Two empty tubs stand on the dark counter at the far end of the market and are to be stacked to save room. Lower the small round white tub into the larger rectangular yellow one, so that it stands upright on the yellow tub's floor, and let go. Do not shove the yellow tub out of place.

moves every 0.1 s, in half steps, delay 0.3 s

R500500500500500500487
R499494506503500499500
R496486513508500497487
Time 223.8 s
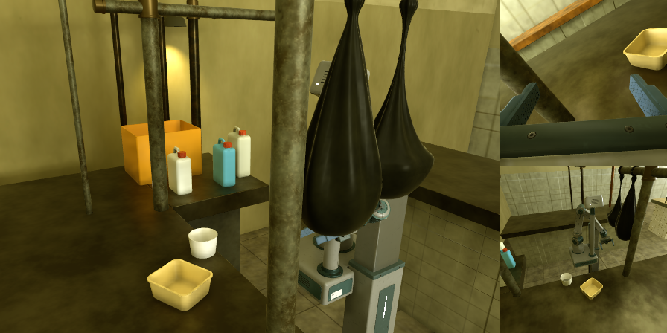C519 R542634494409521464473535590110e585558575

R499472524514502494500
R508458533522504491486
R527446536529504490500
R550438533531502491487
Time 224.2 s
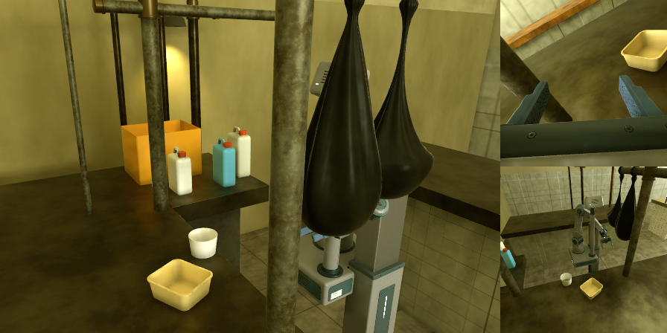C519 R541632496409524465473531591084e586558578

R569434527530502493500
R579434521527502495487
R584434519524502496500
R585432522519500498500
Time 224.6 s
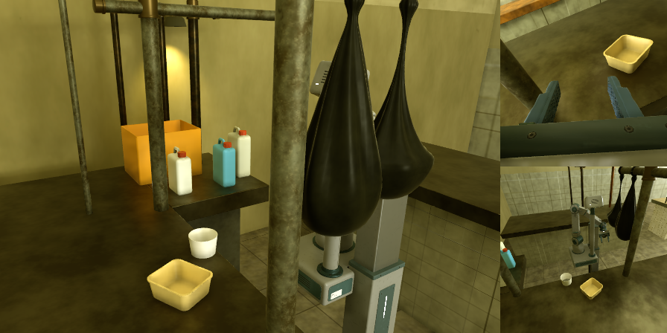C519 R548621503410536473477514596057e592557593

R587430527517500497500e500502518
R588424530512500497500e497502514
R588422534512502495500e499500511
R582414542507502490500e506502523
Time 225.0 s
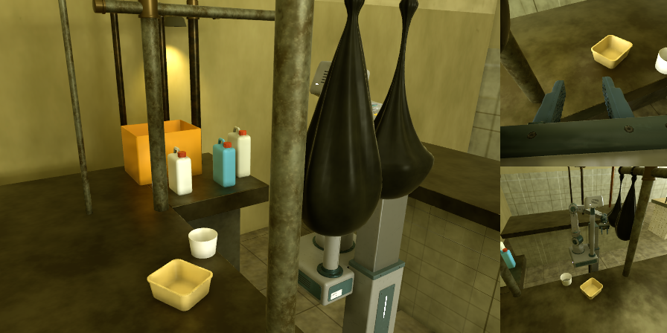C519 R565607508411541480477499597044e595558600

R580404555501502485500e516504539
R569416565501504480500e523508544
R556432567502504481500e534514550
R552436572504504482500e548522557
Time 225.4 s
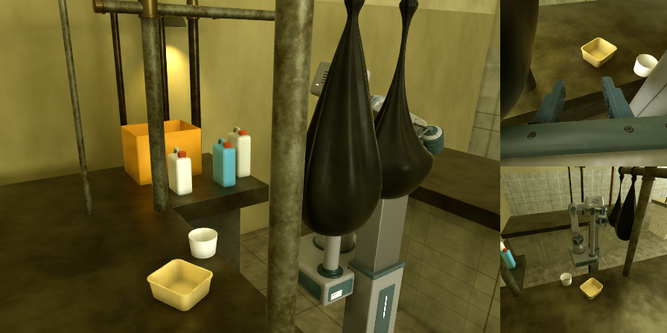C519 R582592516411544485477487596044e595558603

R548438584506504483500e561528561
R542444587507504481500e569534560
R533452592508506479500e571540559
R526458597506506478500e571544555
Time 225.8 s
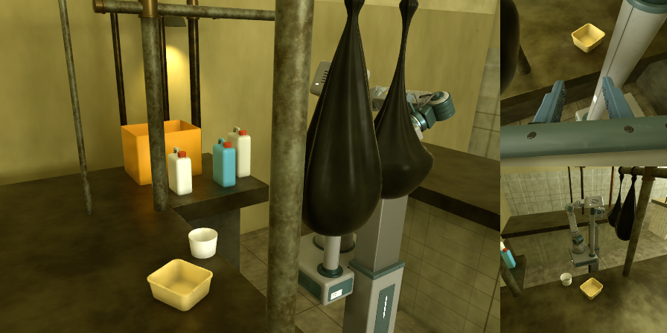C519 R594578531417555488477487596044e601561614

R517466597504506478500e567546550
R506476592504506478500e593558537
R494490590502508477500e627576517
R486504593501508476500e643588490
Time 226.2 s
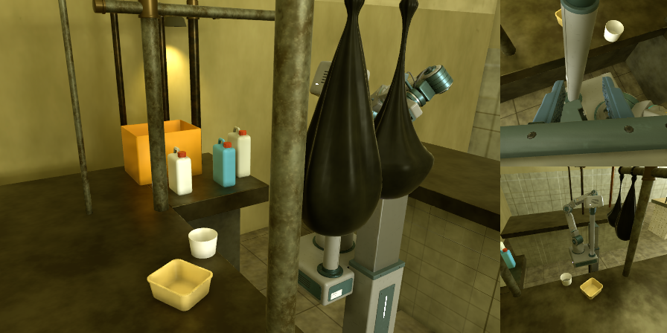C519 R600569549425566493478485596044e616569627

R472518593500508478500e617578475
R453532586498510481500e558552499
R436546576496510485500e512530530
R425556563495510488500
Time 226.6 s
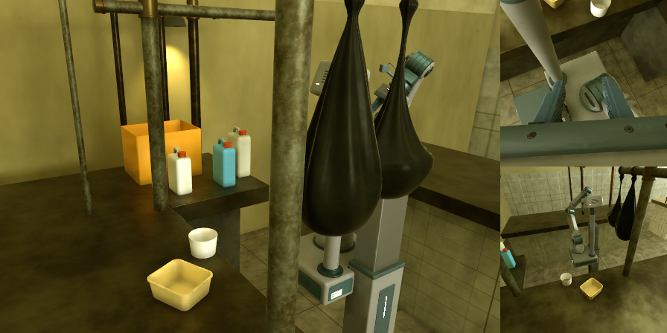C519 R599567571439579497480488597044e639584632

R420562546493510492500
R414566529493510496500
R408566520493510501500
R405566512493510505500
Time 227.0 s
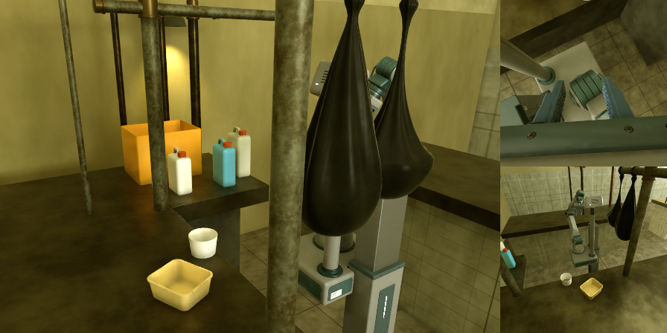C519 R586577586448585498485494599044e646593635

R405564503494510508500
R405562494495508511500
R403562488495508511500
R402560486494506513500
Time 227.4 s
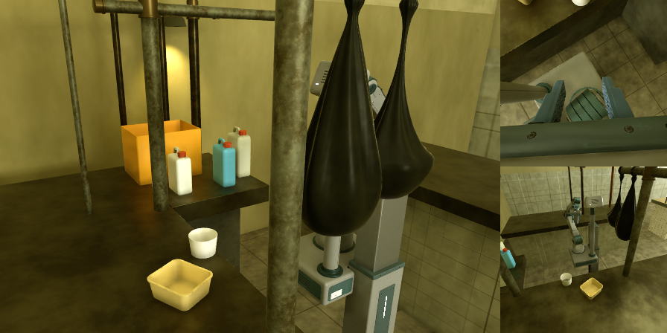C519 R567591590447585496492499600044e645596641

R401558483496506513500
R401558479496506513500
R400558476496506513500
R402556477497506514500
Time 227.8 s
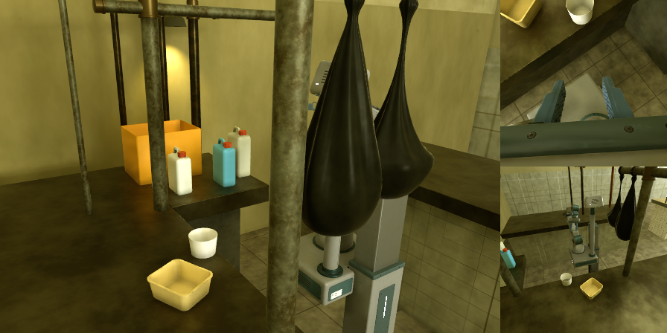C519 R550602588442581496497503600044e643594641

R404554478497506514500
R406554474498504513500
R404556473501504512500
R406558474502504510500
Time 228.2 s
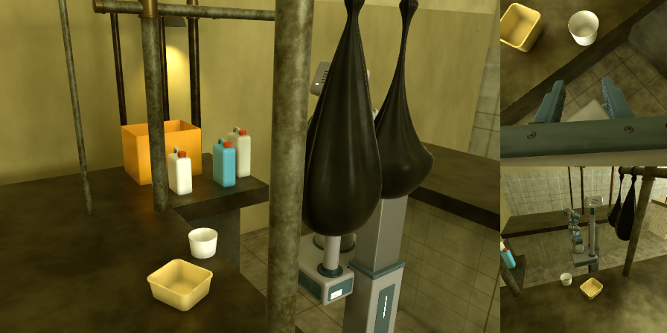C519 R529614584435576496501506600044e638586635

R408558475503502508500
R408560475502502505500
R409562476504502502500
R412566475504502500500
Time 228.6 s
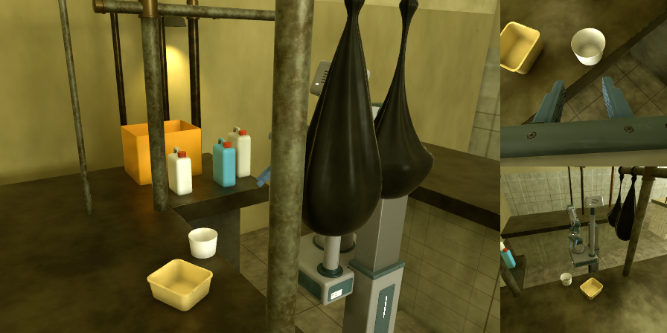C519 R508627578429571499505506600044e628572621

R415568474506500496500
R418574476506500492500
R421578479508498488500
R426584482508498484500
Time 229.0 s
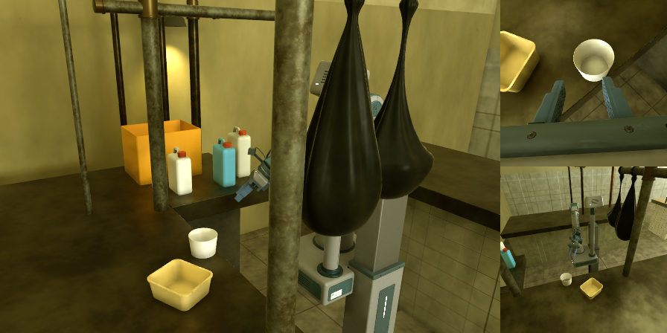C519 R489639574429570503507503600044e608560602

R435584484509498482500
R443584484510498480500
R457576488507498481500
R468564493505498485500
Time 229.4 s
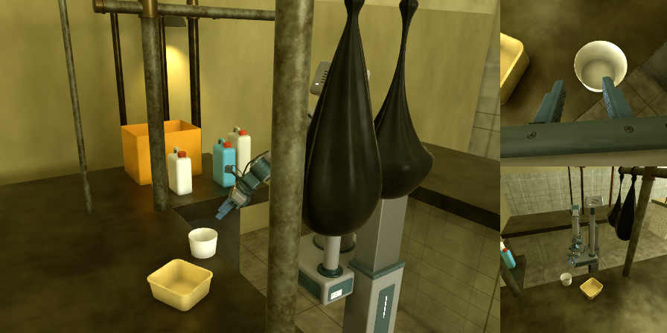C519 R473655571436576507507497600044e581557589

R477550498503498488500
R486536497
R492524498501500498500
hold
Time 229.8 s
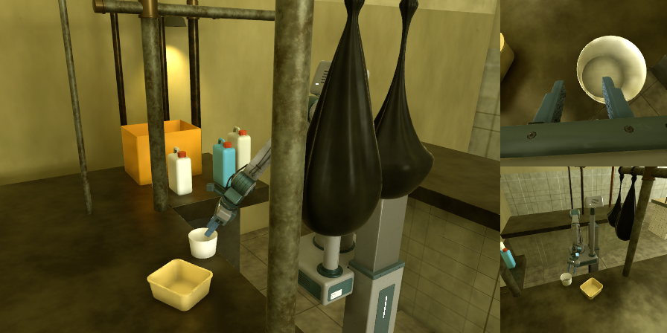C519 R464670569446583511505490599044e559561583

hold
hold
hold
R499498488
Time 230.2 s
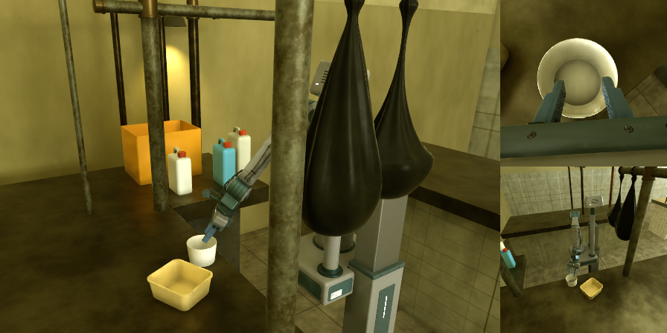C519 R462674569447584511505489599044e553564581

R497498474
R495498455501500498500
R491502445501500498497
R486514446
R483532458
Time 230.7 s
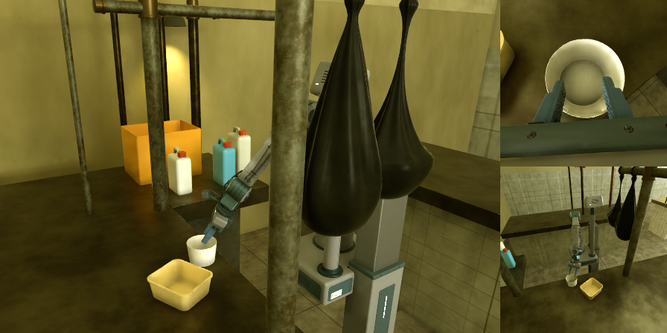C519 R462674565447584511504490599044e553564580

R484540479e469520467
R486540493
R491530500499500502496
R493522501
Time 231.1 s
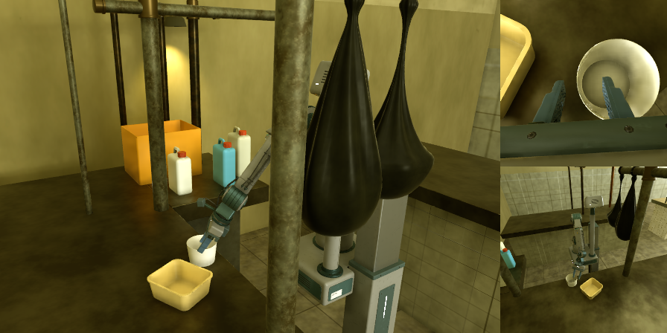C519 R459678555448585512504489599044e548567576

R497510501500500500500
R500504500
hold
hold
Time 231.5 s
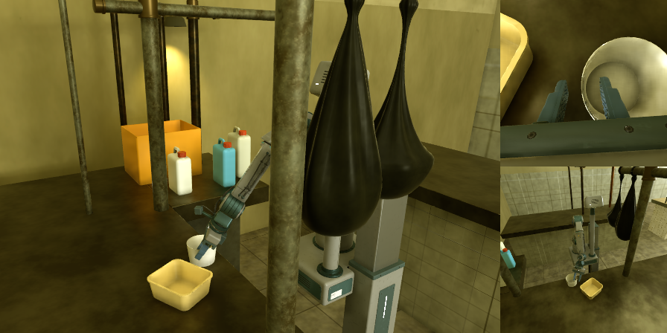C519 R457684555448584511505490599038e543570571

R500500500500500500462
hold
hold
hold
R500500500
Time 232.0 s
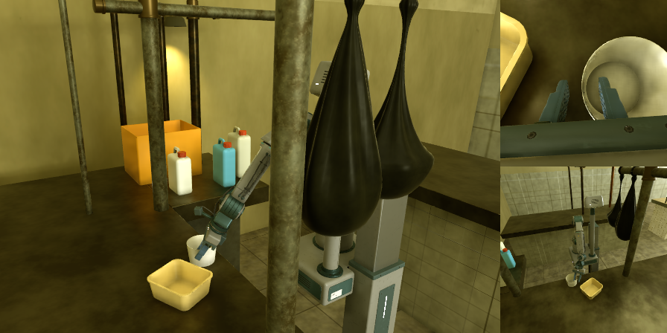C519 R457685555448585511505489599021e543570570

hold
hold
R500486500500500500508
R500470500
R500450496
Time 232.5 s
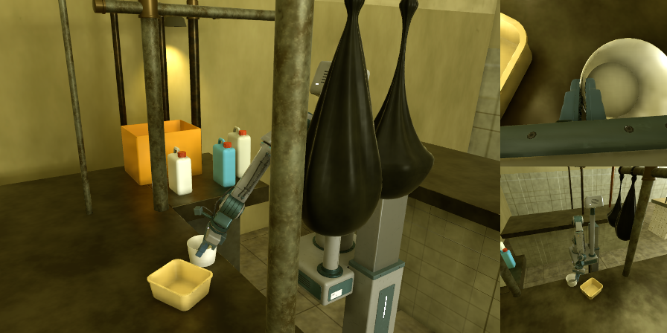C519 R457684555448585512505489599005e543570571

R498436490500498500500
R495426469500492500500
R492424447500486500500
R489436421500478500500
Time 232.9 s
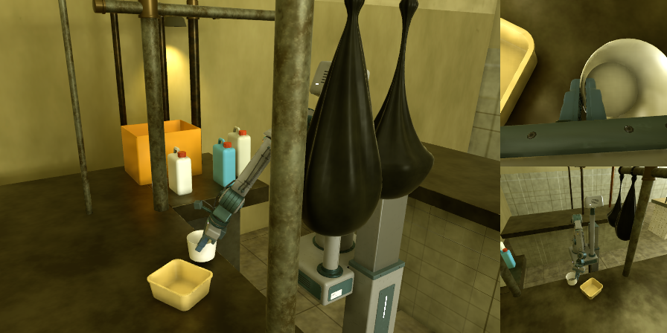C519 R457679554448585512505489599005e545568574

R489454404500472500500
R487474394500468500500
R487488389499468502500
R486498391497470501500
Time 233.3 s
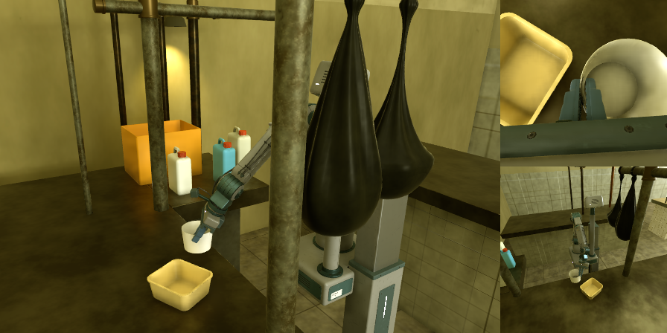C519 R455663542447585505492489599005e550566577

R487502398498472499500e468522471
R490502415500478500500e472522471
R493502432499484502500
R495502451499490502500
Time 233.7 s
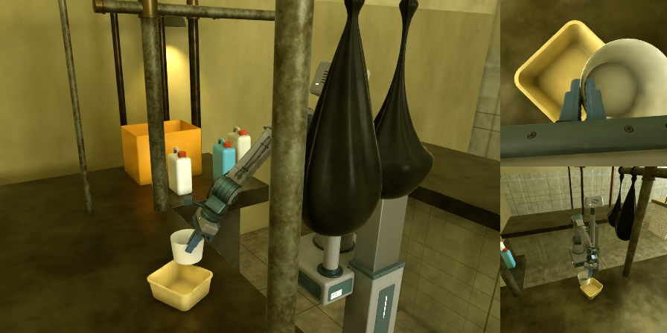C519 R453661519447585493471489595005e544569573

R496500467500492500500
R499500484
hold
hold
